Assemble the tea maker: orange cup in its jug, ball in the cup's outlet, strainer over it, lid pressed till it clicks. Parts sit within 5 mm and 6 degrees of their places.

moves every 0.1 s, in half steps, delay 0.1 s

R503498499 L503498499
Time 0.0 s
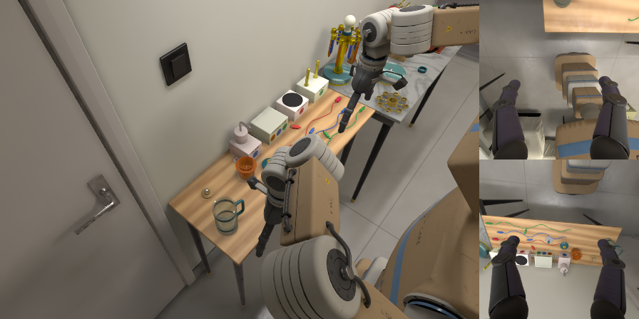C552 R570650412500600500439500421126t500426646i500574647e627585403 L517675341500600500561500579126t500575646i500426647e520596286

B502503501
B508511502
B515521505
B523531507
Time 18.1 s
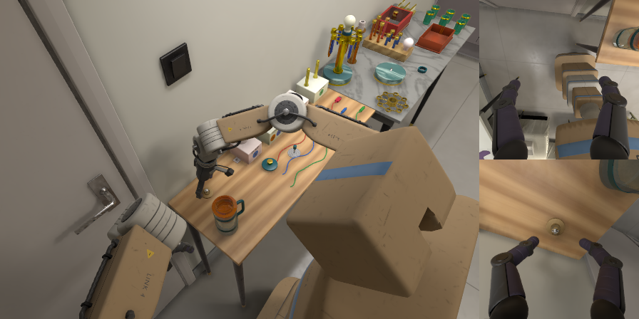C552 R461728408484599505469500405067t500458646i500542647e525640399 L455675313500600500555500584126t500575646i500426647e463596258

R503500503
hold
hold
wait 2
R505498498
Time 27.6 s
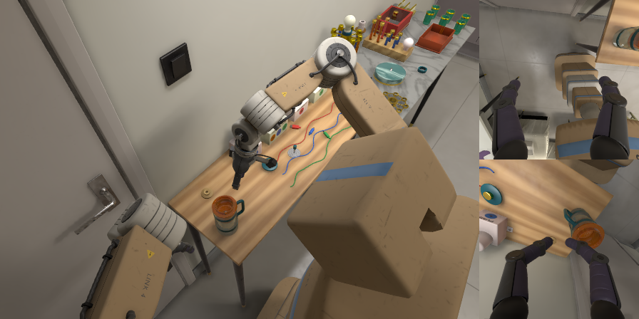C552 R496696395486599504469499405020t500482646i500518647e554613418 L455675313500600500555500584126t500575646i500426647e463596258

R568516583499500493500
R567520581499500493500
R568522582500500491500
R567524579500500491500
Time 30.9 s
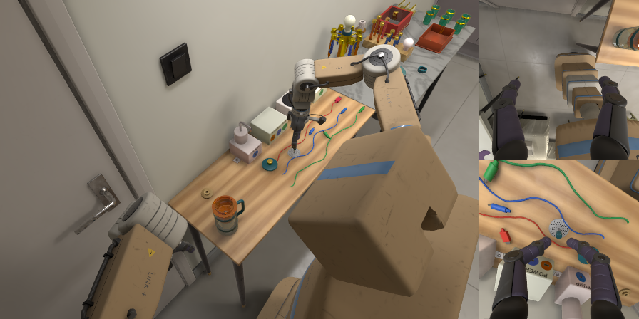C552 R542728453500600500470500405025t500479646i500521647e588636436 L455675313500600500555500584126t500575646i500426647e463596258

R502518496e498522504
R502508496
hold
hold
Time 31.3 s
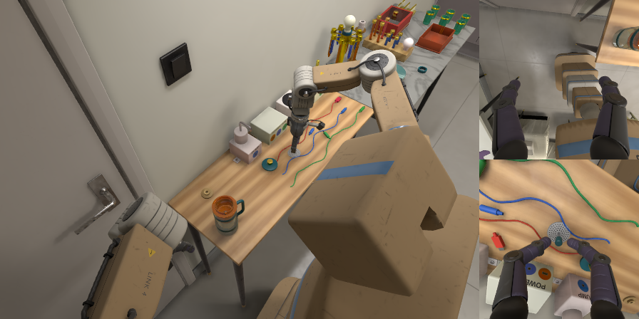C552 R542732453500600500470500405026t500479646i500521647e588639437 L455675313500600500555500584126t500575646i500426647e463596258

hold
Rt500505500i500495500
hold
Rt500505500i500495500
Rt500505500i500495500
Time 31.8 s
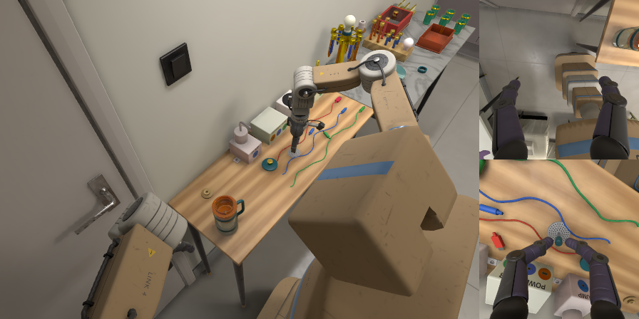C552 R542732453500600500470500405016t500484646i500516647e588639437 L455675313500600500555500584126t500575646i500426647e463596258

Rt500505500i500495500
Rt500505500i500495500
Rt500502499i500496498
Rt500505497i500490495
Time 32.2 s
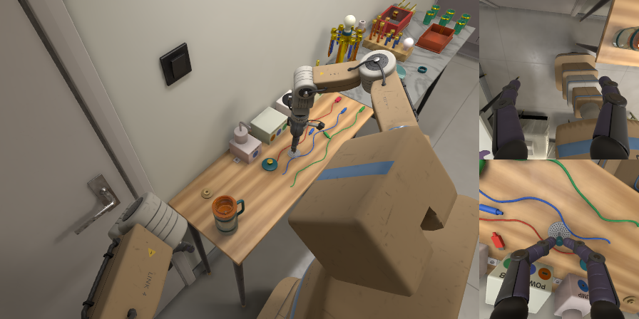C552 R542732453500600500470500405010t500487646i500513647e588639437 L455675313500600500555500584126t500575646i500426647e463596258

Rt500509495i500485493
Rt500510496
Rt500510496i500486494
hold
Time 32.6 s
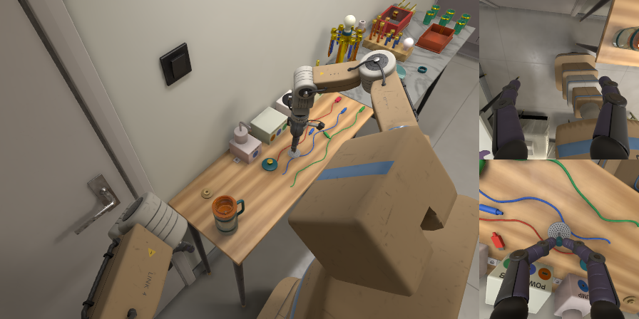C552 R542732453500600500470500405008t500488645i500512646e588639437 L455675313500600500555500584126t500575646i500426647e463596258

hold
R500484496
R497472492
R483458475
R468448455
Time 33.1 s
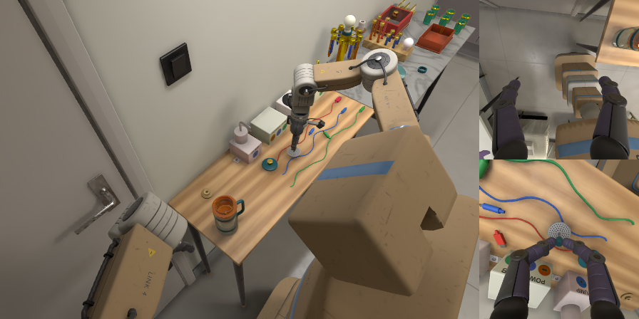C552 R540728451500600500470500405008t500488645i500512646e588637436 L455675313500600500555500584126t500575646i500426647e463596258

R456438438
R448434430
R443434428e448452483
R442434425e443444476
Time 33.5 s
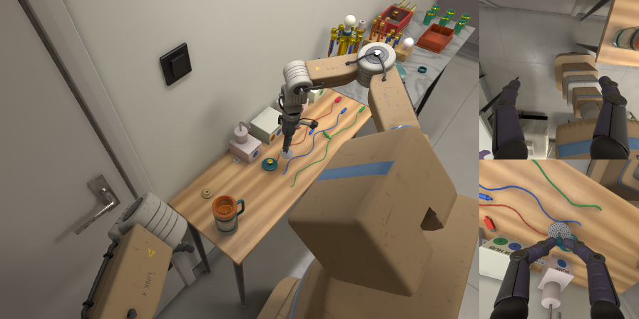C552 R529715438500600500470500405008t500488645i500512646e580629434 L455675313500600500555500584126t500575646i500426647e463596258

R443434423e442440469
R443438423e441444465
R441444423e440454462
R440446420e437454454
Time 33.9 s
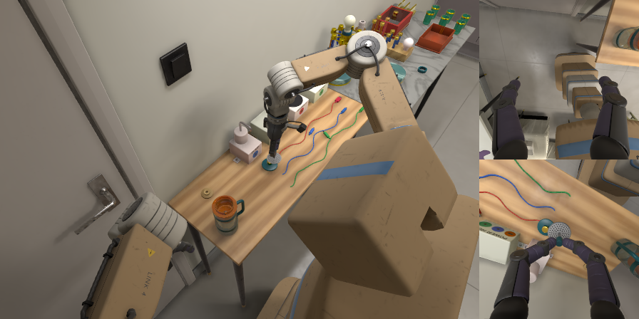C552 R517702422500600501470501405008t500488645i500512646e569617427 L455675313500600500555500584126t500575646i500426647e463596258

R439450417e437456450
R438454419e436466447
R437460416e433476445
R435468416e434484442
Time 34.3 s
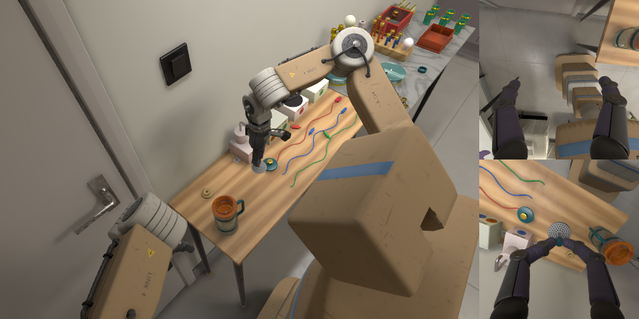C552 R504693405500600501469501405008t500488645i500512646e555609415 L455675313500600500555500584126t500575646i500426647e463596258

R434476413e432488436
R435482411e435488425
R440490420e443494428
R447498428e447506434
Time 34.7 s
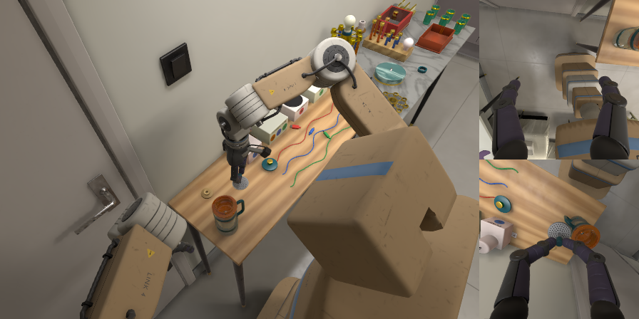C552 R489689387501600501469501405008t500488645i500512646e542606400 L455676313500600500555500584126t500575646i500426647e463596258

R455504440e454512446
R466506454
R478506470
R489504482
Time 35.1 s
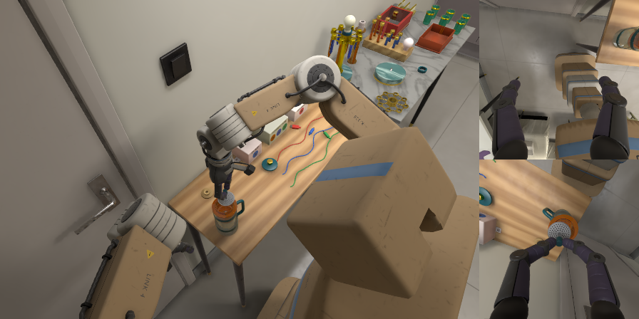C552 R481691376501600501470501405008t500488645i500512646e534608390 L455675313500600500555500584126t500575646i500426647e463596258

R497500492
R501498498499500502500
hold
hold
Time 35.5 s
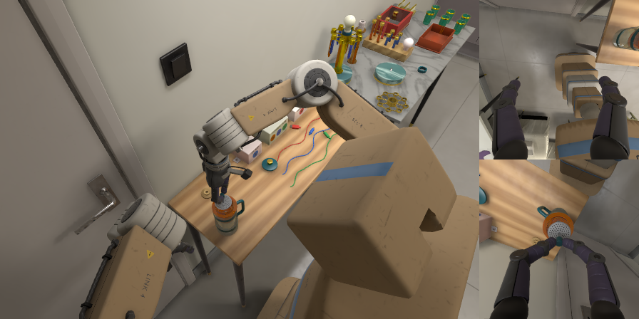C552 R480691375500600500469500405008t500488645i500512646e533609390 L455675313500600500555500584126t500575646i500426647e463596258

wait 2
R504498500
R505498502
R505498502
hold
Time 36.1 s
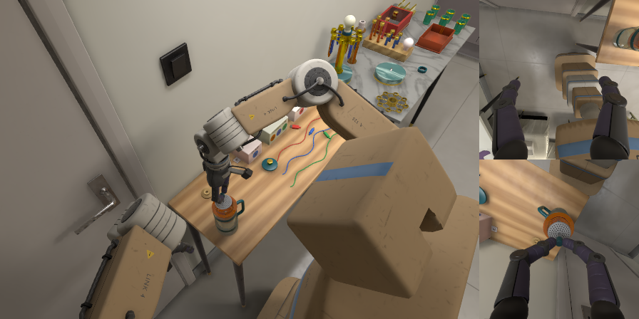C552 R481691376500600500469500405008t500488645i500512646e534609390 L455675313500600500555500584126t500575646i500426647e463596258

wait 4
R504506500
R504514500
R504520500
R502524501
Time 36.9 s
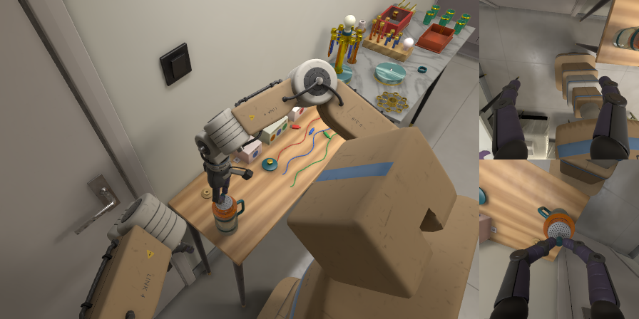C552 R481694376500600500470500405008t500488645i500512646e533610391 L455675313500600500555500584126t500575646i500426647e463596258

R502532501
R504538502
R504536500
R504530500
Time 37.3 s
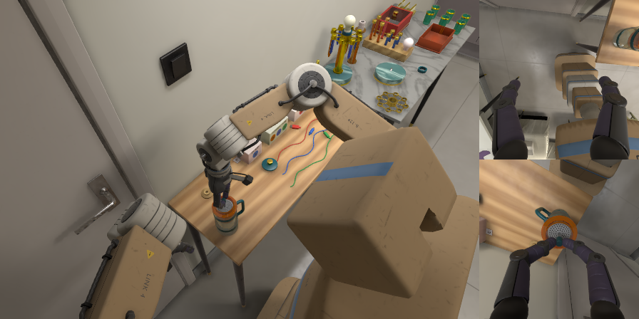C552 R481701376500600500469500405008t500488645i500512646e531615393 L455675313500600500555500584126t500575646i500426647e463596258

R502520501
R503512499
R503504499
hold
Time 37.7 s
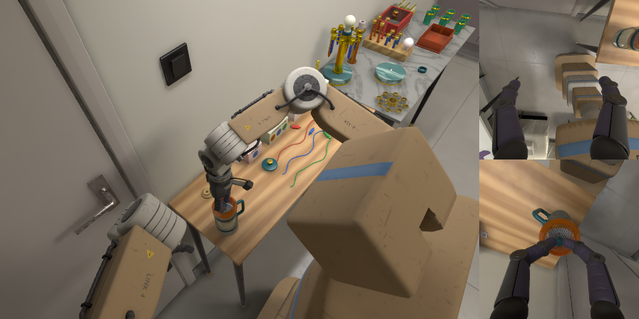C552 R481706376500600500470500405008t500488645i500512646e530617394 L455675313500600500555500584126t500575646i500426647e463596258

hold
Rt500507497i500489496
Rt500502499i500496499
Rt500499500i500501500
Rt500497500i500502500
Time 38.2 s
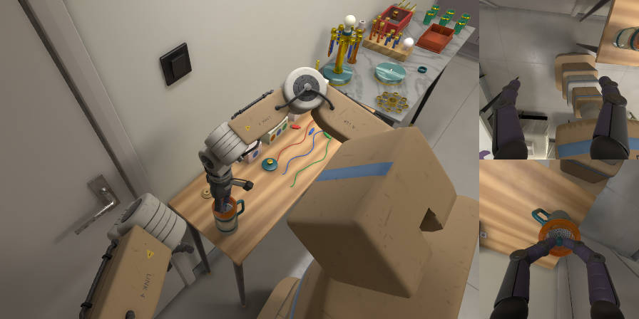C552 R481706376500600500470500405009t500487645i500513646e530617394 L455675313500600500555500584126t500575646i500426647e463596258

Rt500498500
hold
Rt500499500i500501500
Ri500502500
Rt500499500
R503486499
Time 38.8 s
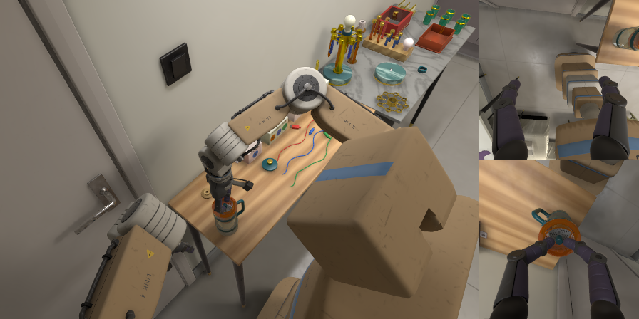C552 R481706376500600500470500405015t500484645i500515646e530617394 L455675313500600500555500584126t500575646i500426647e463596258

R505474502
R516460523500502500500
R531454547t500499500
R546468569500504500500e546474545
